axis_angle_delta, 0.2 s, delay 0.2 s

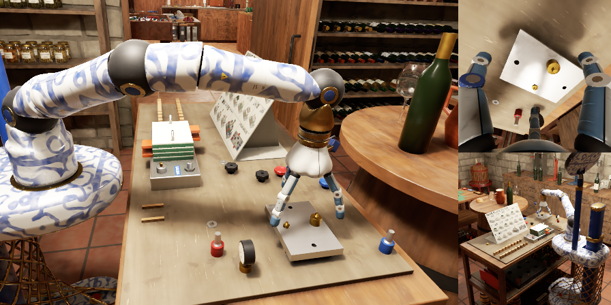R 620 -260 81, -1 1 -100, 0 -100 -1, 142, tips 0 -82 147, 71 41 146, -71 41 146. Base. Camera 332 -765 479, 22 87 -45, 97 -22 4

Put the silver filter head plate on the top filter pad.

position: 0.1 -0.1 -0.5; rotation: -0.66 -0.75 -0.07 0.2; thumb: 0.0 0.0 0.0; index: -0.1 0.0 0.0; middle: 0.1 0.0 0.0
